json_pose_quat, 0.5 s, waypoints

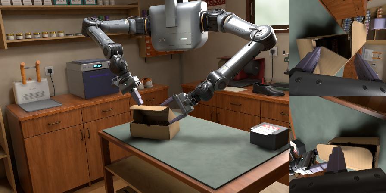R 501 -34 1034, 0 50 -87, 0 -87 -50, 0. L 428 78 967, 15 -85 -51, -23 -53 81, 85. Base. Camera 1651 575 1359, -87 -44 -22, -44 90 -7
{"right": {"position": [0.501, -0.034, 1.034], "rotation": [0.257, -0.966, -0.003, 0.002], "gripper": 0.000}, "left": {"position": [0.428, 0.078, 0.967], "rotation": [0.480, 0.866, -0.066, 0.125], "gripper": 0.085}, "base": [0.000, 0.000, 0.000]}

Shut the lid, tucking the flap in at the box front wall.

{"right": {"position": [0.503, -0.034, 1.013], "rotation": [0.259, -0.966, -0.001, 0.003]}, "left": {"position": [0.426, 0.078, 0.963], "rotation": [0.479, 0.866, -0.068, 0.127], "gripper": 0.086}}
